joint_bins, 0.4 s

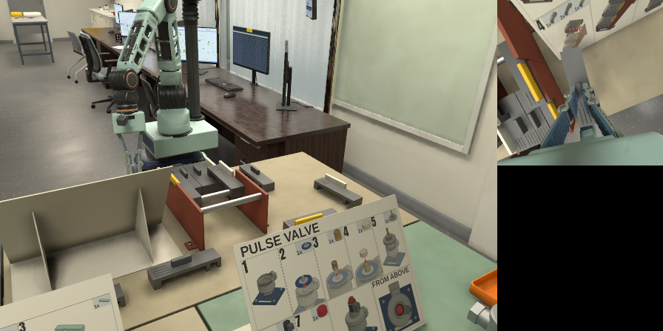R joints 16 5 -28 130 16 36 -46, 336 -241 1001, 21 -4 -98, -18 -98 0, 12. Torso joints 365. Base. Camera 1519 -496 1557, -79 45 -42, 49 87 2

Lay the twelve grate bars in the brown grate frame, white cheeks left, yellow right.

104 116 146 103 103 157 179 0 128 128 128 128
